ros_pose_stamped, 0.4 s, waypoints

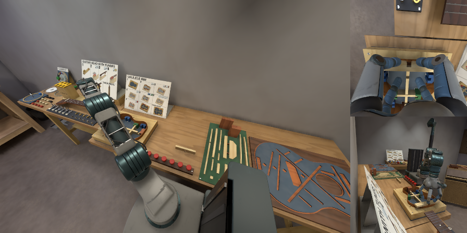R 642 -318 112, -1 -3 -100, -66 -75 3, 58, tips 0 -38 157, 38 0 157, 0 39 157, -39 0 157. Base. Head -69 43. Camera -31 85 694, 26 -68 -68, -94 -35 0
pose: {position: {x: 0.6423, y: -0.3179, z: 0.1119}, orientation: {x: 0.936, y: -0.351, z: 0.001, w: 0.016}}
gripper: {position: 0.0583}
thumb: {thumb_x: 0.0000, thumb_y: -0.0383, thumb_z: 0.1574}
index: {index_x: 0.0384, index_y: 0.0000, index_z: 0.1570}
middle: {middle_x: 0.0000, middle_y: 0.0389, middle_z: 0.1569}
ring: {ring_x: -0.0387, ring_y: 0.0000, ring_z: 0.1572}
base: {forward: 0.0000, left: 0.0000, turn_left: 0.000}
head: {pan: -1.210, tilt: 0.752}

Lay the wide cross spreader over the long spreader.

pose: {position: {x: 0.6294, y: -0.3083, z: 0.1219}, orientation: {x: 0.975, y: -0.174, z: 0.062, w: 0.126}}
thumb: {thumb_x: 0.0000, thumb_y: -0.0390, thumb_z: 0.1572}
index: {index_x: 0.0382, index_y: 0.0000, index_z: 0.1570}
middle: {middle_x: 0.0000, middle_y: 0.0384, middle_z: 0.1568}
ring: {ring_x: -0.0393, ring_y: 0.0000, ring_z: 0.1572}
base: {forward: 0.0001, left: 0.0000, turn_left: 0.000}
head: {pan: -1.209, tilt: 0.752}
